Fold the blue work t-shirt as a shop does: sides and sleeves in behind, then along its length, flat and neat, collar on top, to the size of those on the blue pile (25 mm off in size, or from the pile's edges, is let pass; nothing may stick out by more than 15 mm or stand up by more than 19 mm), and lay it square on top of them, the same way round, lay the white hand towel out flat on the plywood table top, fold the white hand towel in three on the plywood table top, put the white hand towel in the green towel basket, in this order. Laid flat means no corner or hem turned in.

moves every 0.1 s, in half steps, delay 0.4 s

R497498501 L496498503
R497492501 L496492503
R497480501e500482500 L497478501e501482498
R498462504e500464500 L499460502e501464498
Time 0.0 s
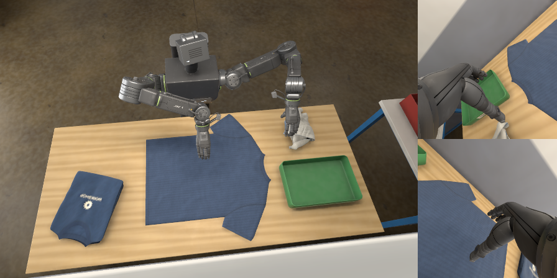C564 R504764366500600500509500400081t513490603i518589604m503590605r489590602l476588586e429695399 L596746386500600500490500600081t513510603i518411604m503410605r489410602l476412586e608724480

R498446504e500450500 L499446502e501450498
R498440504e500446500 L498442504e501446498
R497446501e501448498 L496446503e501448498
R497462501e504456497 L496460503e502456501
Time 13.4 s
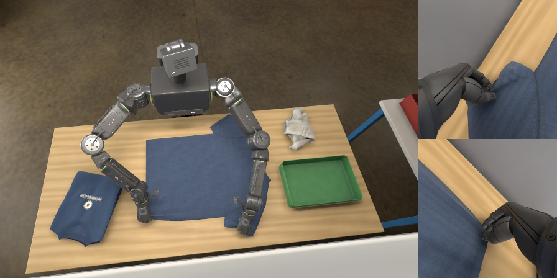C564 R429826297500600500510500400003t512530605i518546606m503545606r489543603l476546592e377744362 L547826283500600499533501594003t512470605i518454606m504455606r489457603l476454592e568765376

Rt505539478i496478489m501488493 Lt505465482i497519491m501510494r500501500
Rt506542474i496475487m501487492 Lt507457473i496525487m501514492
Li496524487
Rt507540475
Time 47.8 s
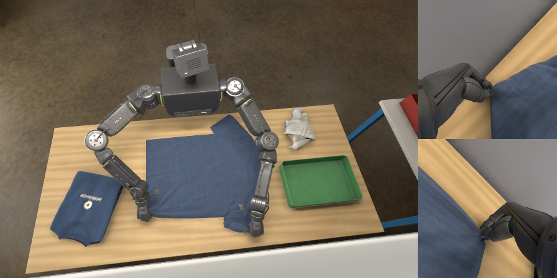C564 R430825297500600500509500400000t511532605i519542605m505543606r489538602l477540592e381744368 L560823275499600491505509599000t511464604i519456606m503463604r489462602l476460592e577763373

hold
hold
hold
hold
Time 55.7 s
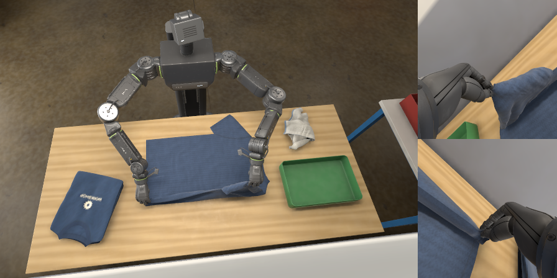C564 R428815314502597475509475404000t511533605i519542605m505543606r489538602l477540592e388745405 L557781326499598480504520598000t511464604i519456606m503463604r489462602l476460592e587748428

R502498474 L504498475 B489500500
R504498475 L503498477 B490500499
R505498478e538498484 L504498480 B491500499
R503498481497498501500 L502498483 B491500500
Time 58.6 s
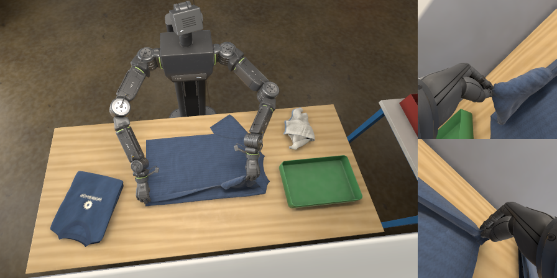C564 R428817316503596471510471405000t511533605i519542605m505543606r489538602l477540592e397749414 L555792338501597477499523597000t511464604i519456606m503463604r489462602l476460592e585754441

R498506512 L494538545
R498506512496502498500 L494538545500494500500
R498508512496502500500 L494538546500494500500e513512523
R498506512496500500500 L495536543498494499500
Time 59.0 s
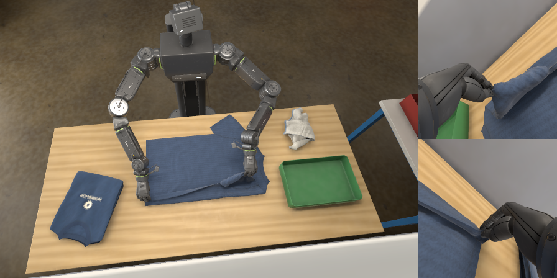C564 R428819318503595469510468406000t511533605i519542605m505543606r489538602l477540592e394752415 L554799346502597475495525597000t511464604i519456606m503463604r489462602l476460592e589758447

L497526532
R499500506498500499500
hold
hold
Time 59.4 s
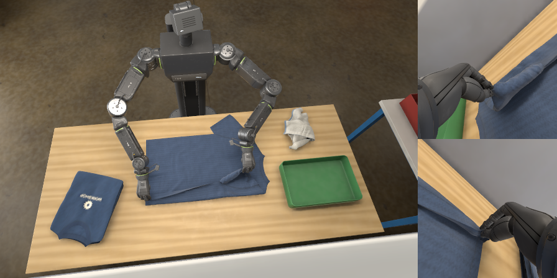C564 R428820320503594466509466406000t511533605i519542605m505543606r489538602l477540592e392754417 L554806353502597474492526596000t511464604i519456606m503463604r489462602l476460592e592761451

hold
L499498502
hold
hold
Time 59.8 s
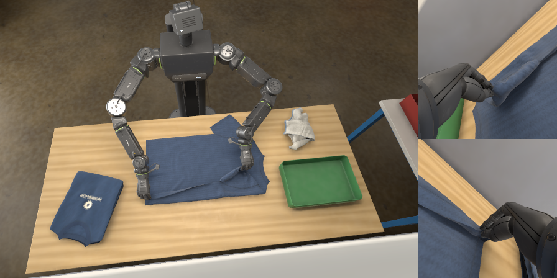C564 R428820320503594466509466406000t511533605i519542605m505543606r489538602l477540592e392754417 L554808355503597474491526596000t511464604i519456606m503463604r489462602l476460592e592761452

hold
R498502508496500500500 L497508514497496501500
R498504512494500499500 L496518525494494499500
R496508516491500500500 L495526536491492500500
R498506517491500500500 L496528538489492499500
R496506516489500499500 L496530538489492499500
R498506517489500499500 L494530537489492499500
R496508516489500499500 L494530537490492497500
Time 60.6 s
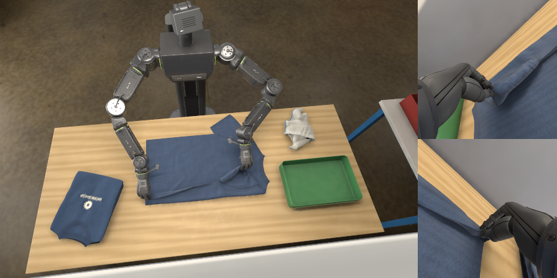C564 R427821321503593464509464407000t511533605i519542605m505543606r489538602l477540592e390756419 L553810357503596472489528595000t511464604i519456606m503463604r489462602l476460592e593763454

R496506516489500499500 L494528537490492497500
R496506516489500499500 L495528536492492498500
R496506516489500499500 L496530537491492500500
R496506516489500499500 L494530537489492499500
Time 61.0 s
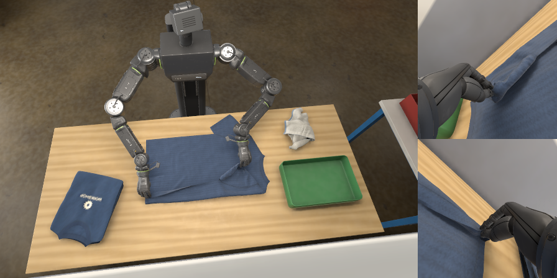C564 R427822323504591459508458409000t511533605i519542605m505543606r489538602l477540592e387760422 L552815363505594467485534593000t511464604i519456606m503463604r489462602l476460592e594767459

R497506514491500500500 L495528536489492499500
R499504511494500499500 L495520527
hold
hold
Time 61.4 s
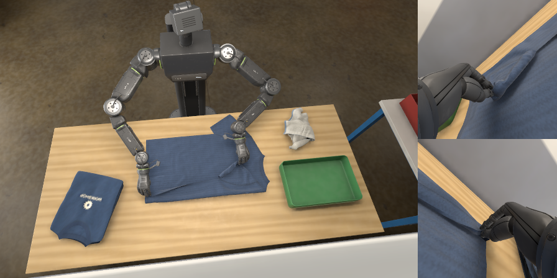C564 R426823326504588453508453412000t511533605i519542605m505543606r489538602l477540592e385764425 L552820369508592462481539590000t511464604i519456606m503463604r489462602l476460592e594771462

hold
hold
hold
hold
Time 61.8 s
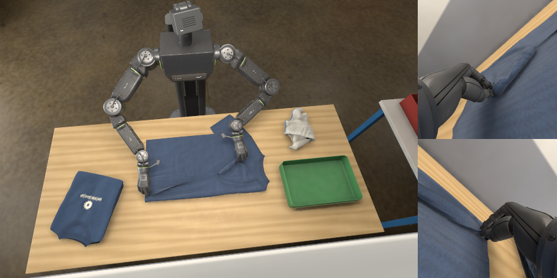C564 R426824327505587450508450414000t511533605i519542605m505543606r489538602l477540592e384766426 L551823373510591459479542588000t511464604i519456606m503463604r489462602l476460592e594773464

R498498504504500500500t507535480i497481490m500489494r500502500l499502500 L499498502504500500500t506469481i496522489m501504497r500498500l500498500
R500498504511500501500t504517492i498497498m499500497r499510501l498508501 L498498504510500503500t504487493i498508496m500493501r499490501l498492501
R500498504515500501500t503494499i500512500m500514500r499517501l498518501 L498498504512500502500t502509500i499490499m499484502r499483501l499483501
R500498504517500502500t503485500i500517500m501516500r500518501l500519500 L500498504514500503500t501519501i499484500m499478502r500482501l500481500
R500496504518500500500t503482501i500517499m501515500r501511499l501512499e509462480 L500498504514500503500t502522501i499482499m499484501r501489499
R500496504520500501500t501487500m501507499r501508499l501507499 L500498504514500503500t500514501i500489500r501492499l501493499e502484488
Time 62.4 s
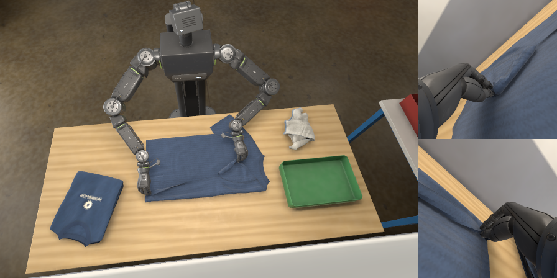C564 R426824327504587451508451413000t510533605i518542606m502543606r489539602l477541592e384765425 L551823373509591460479541589000t511464604i519456606m504462604r489461602l476459592e594773464

R500496504520500501500t500496500i500503500l501503500 L500496504514500503500t500504500i500497499l501496500
R499496506519500503500l501502500 L499496506514500503500i500501500l501498500
R499496515517500502500 L495498513514500503500
R498496526515500501500 L490498524514500503500
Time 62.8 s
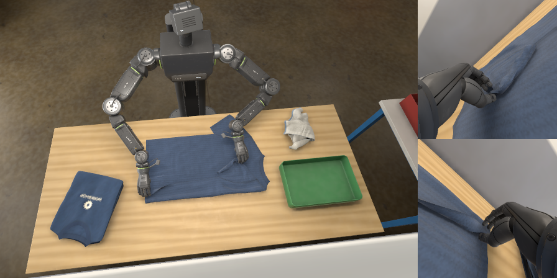C564 R426824328504592460508460409028t513520604i518560605m503560605r489558602l476560592e385759423 L551823374508594467478533592028t513481604i518440605m503441606r489442603l476440592e594771463

R496498534515500501500 L488498532512500504500
R496498538515500501500 L487498534512500504500
R496498538515500501500 L487500534512500504500
R496498538517500502500 L487500534512500502500
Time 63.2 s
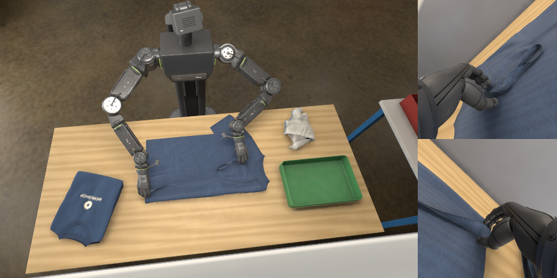C564 R426824329503595470509470405031t513518604i518561605m504561605r490561602l477562592e385754421 L551823375506597475477525594031t513482604i518439605m503440606r490439602l477437592e594769462

R498500538517498502500 L487500534512500502500
R497500539517500502500 L487498534512500502500
R496498538515500501500 L487498534512500504500
R497496539515500501500 L487496534512502504500
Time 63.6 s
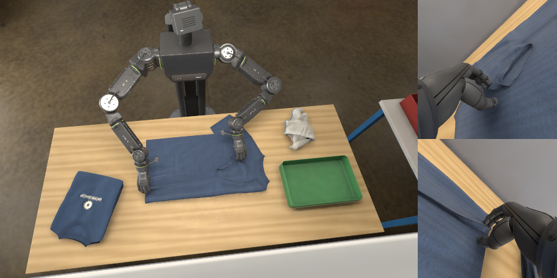C564 R425824335502598478509478403031t513518604i518561605m504561605r490561602l477562592e382750422 L548823380504598482477518596030t513482604i518439605m503440606r490439602l477437592e595769463

R496480541513500500500e484472509 L490482536510502503500
R495462543513500500500e480462512 L493464535511504501500
R494446545511500501500e475456516 L497448535511506501500
R496440546511500501500 L497442535511506501500
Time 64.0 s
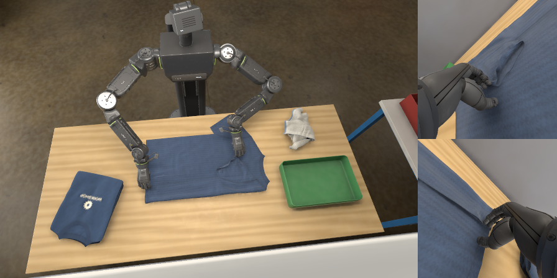C564 R425824343501599489509488401031t513518604i518561605m504561605r490561602l477562592e380747423 L546823387502599490477510597030t513482604i518439605m503440606r490439602l477437592e596768464

R496440546511500501500 L497442535510506503500
R498444542511500501500 L497446532510506503500
R497460530 L499462524
hold
